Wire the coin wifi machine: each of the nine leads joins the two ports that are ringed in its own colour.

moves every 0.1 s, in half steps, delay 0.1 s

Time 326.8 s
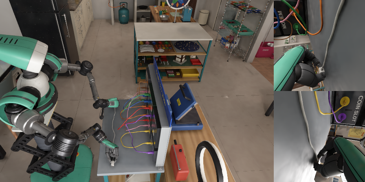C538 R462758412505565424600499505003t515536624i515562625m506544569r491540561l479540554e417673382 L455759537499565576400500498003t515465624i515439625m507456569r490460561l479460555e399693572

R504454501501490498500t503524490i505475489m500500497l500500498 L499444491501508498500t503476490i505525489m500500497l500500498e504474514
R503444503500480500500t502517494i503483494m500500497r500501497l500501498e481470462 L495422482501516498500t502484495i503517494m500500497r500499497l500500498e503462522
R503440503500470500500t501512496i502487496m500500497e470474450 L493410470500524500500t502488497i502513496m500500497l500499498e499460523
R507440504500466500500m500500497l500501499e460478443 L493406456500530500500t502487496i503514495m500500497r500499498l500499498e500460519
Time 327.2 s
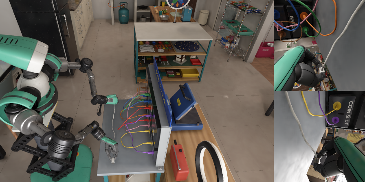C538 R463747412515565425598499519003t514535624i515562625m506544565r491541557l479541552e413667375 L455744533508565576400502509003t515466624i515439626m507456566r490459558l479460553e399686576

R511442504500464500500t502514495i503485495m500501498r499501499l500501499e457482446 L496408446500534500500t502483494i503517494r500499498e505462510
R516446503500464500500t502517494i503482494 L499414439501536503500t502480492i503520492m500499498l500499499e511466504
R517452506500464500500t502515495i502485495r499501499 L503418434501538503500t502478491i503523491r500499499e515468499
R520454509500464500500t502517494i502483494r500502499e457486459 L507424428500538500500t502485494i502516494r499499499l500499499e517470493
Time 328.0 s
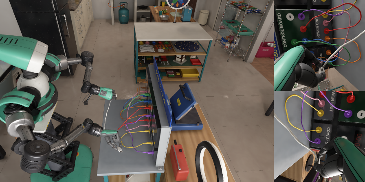C538 R473727416552564443575499566003t514536624i516562625m506545563r490543556l478542551e396660357 L459711505546564561420501560004t515466624i516439626m507455563r490457555l478458550e405673574

R530466510500464500500 L521448423500538500500t502480493i503520492
R532466511500464500500 L527450425498538499500t503478491i503522491
R532468511500462500500 L533454425497538501500t503475490i505525490
R535466509500462500500 L539458426499538502500t503473488i505527488
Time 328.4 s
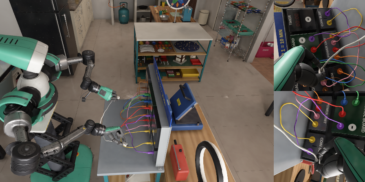C538 R480720419565563458554500584002t513536624i518561626m506545563r490543556l478542551e390657354 L465701488561564546440501580003t515465624i515439625m507455563r490457555l478458550e409668569

R534466511500464500500t507527488 L549460428500538500500e518476476
R534466511500464500500e494488498 L558464431498540499500
R536468512502462501500e503486503 L566468433498540499500i505528487
R538468512502462501500e513466513 L575474436498538499500e509490486
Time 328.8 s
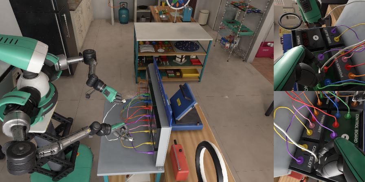C538 R488713422574564477530500596002t513536624i518561626m506545563r490543556l478542551e389654353 L477693472572564527464500593002t514465624i516439626m507455563r490457555l478458550e413663564

R536472512501466498500e522448522 L572482448498532499500e517492466
R530480510501476498500t507527488e525444527 L555492467498522499500
R525490500500488500500t507521492i502479491e518464521 L539502483500514500500
R521492499498490499500t507512496i500487495m500500499e512500508 L533502490500512500500
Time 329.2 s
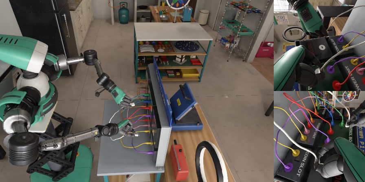C538 R495708424577563491512500599003t514536624i518561626m506545563r490543556l478542551e394644358 L489691463575564514481500598003t514465624i515439626m507455563r490457555l478458550e416662558

R519494500500488500500t506512496 L529502488498510499500t504480492i504521491
R518496502500486500500t503514495i500485495 L530500487498510499500t503488496i502513495m500500499
R527498500500484500500t500513496i501487496 L538506487500512500500i502513496
R542500501498480499500m500500501 L554510490500516500500
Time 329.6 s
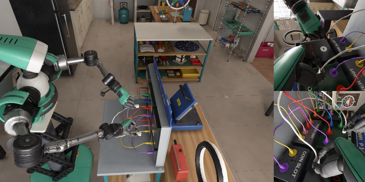C538 R500707425578563498502500600004t519535624i515562625m506545562r490543556l478542551e396653357 L496691460576564508489501599004t515466624i515439625m507455562r490457555l478458550e418662554

R548504501501480498500t499515495i502484495 L559514492500514500500i502515495
R543506504t500518493i503481493 L554514496t502484495i503518494m500500501
R531504502t500521492i504479492 L534508499t503481493i504520492
Rt500519493i503481493 L513502500t502483494i503518493
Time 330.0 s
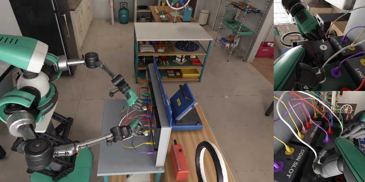C538 R509709425578563505493499600003t518536624i515562625m506545563r490543556l478542551e401661361 L507694459576565503496500600003t515466624i516439626m507455562r490457555l478458550e420663548

Rt499512496i502487496 Lt502488496i502513496
hold
hold
hold
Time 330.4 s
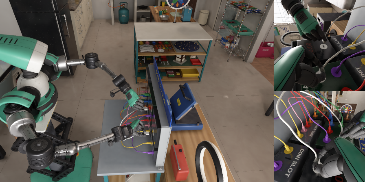C538 R509708425578562505493500600004t517535624i515562625m506545563r490543556l478542551e402661362 L507694459577564503496501600004t516466624i516439626m507455563r490457555l478458550e420663548

hold
L501500498
hold
L498500499
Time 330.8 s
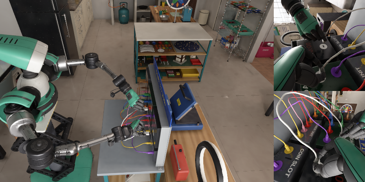C538 R509708425578562505494500600004t517535624i515562625m506545563r490543556l478542551e402661362 L507694458577564503496501600004t516466624i516439626m507455563r490457555l478458550e420663548

hold
hold
hold
Rt499512496i502486496 L504498499497504501500
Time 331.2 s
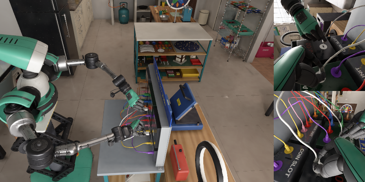C538 R509708425578562505494500600004t517535624i515562625m506545563r490543556l478542551e402661362 L507694459577564503496501600004t516466624i516439626m507455563r490457555l478458550e420663548

L511496499494504500500
L513498500
L513498500
L510498501
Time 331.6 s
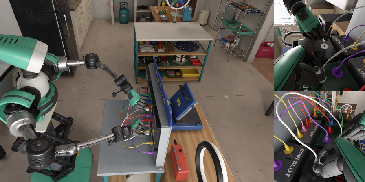C538 R509708425578562505494500600004t515535624i515562626m506545563r490543556l478542551e402661362 L509694458577564500497503600004t516466624i516439626m507455563r490457555l478458550e420664547

L508498501
L506498500
L506498500
L510500503
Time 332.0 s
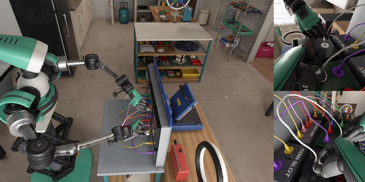C538 R509708425578562505494500600004t515535624i515562626m506545563r490543556l478542551e402661362 L511694458577564500497503600004t516466624i516439626m507455563r490457555l478458550e420664546

L509500505t501486496i502515495
L509500505t501483494i502518493
L507500504500500500500t501481493i503520492
Lt501478492i503523491
